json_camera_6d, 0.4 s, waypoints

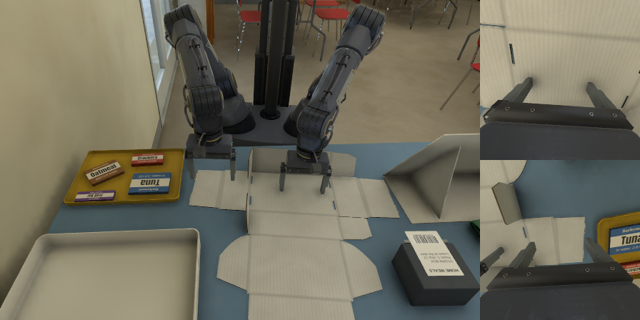R -75 40 856, 2 78 63, -100 -3 6, 100. L 185 83 929, -1 79 61, -100 -6 5, 109. Base. Camera 665, 1 -77 -63
{"right": {"position": [-0.075, 0.040, 0.856], "rotation": [-0.062, 0.627, -0.777, -0.998, -0.026, 0.059], "gripper": 0.100}, "left": {"position": [0.185, 0.083, 0.929], "rotation": [-0.080, 0.610, -0.789, -0.997, -0.061, 0.055], "gripper": 0.109}, "base": [0.000, 0.000, 0.000]}

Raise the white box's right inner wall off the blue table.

{"right": {"position": [-0.099, 0.033, 0.902], "rotation": [-0.064, 0.634, -0.770, -0.997, -0.013, 0.072], "gripper": 0.100}, "left": {"position": [0.184, 0.094, 0.941], "rotation": [-0.080, 0.609, -0.789, -0.997, -0.060, 0.055], "gripper": 0.110}, "base": [0.000, 0.000, 0.000]}
